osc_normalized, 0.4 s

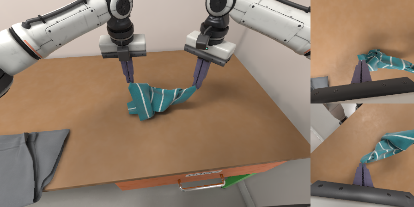R 519 -188 967, 0 0 -100, 72 70 0, 2. L 571 56 965, 12 1 -99, 3 -100 -1, 2. Base. Head -5 50. Camera 146 -6 1325, 63 -5 -77, -8 -100 0

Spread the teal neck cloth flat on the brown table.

[-0.042, 0.056, 0.289, 0.001, 0.003, 0.368, 0.95, -0.175, 0.100, 0.284, 0.000, 0.062, 0.000, 0.95, 0.000, 0.000, 0.000, 0.000, 0.000]
